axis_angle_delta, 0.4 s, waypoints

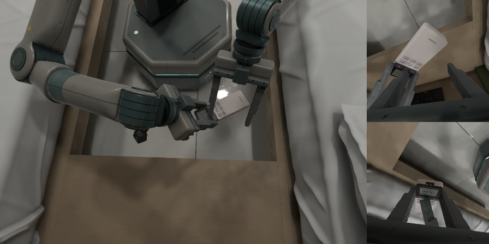R 573 -358 224, 17 58 -80, -96 27 0, 53. L 622 -321 241, 26 -46 -85, 86 50 -1, 90. Camera 751 -549 849, -31 19 -93, 67 74 -7

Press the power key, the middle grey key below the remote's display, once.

right position: 0.0 -0.1 0.0; rotation: 0.99 -0.02 -0.17 0.2; gripper: 4.2
left position: 0.0 -0.1 3.8; rotation: 0.49 -0.87 0.05 0.4
